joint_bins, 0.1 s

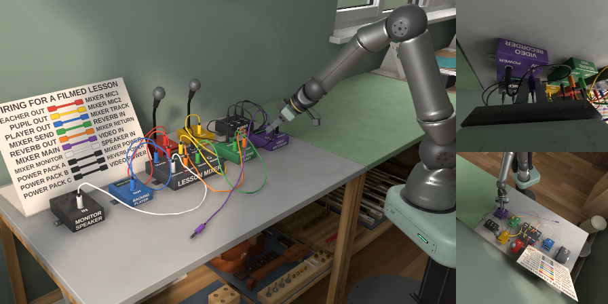R joints 27 20 -31 123 92 20 -100, 391 -424 73, 51 -41 -76, 63 78 0, 13. Torso joints 331. Base. Camera 994 938 687, -28 -86 -43, -95 30 3

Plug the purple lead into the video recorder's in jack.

128 129 128 128 132 128 124 0 128 128 128 128
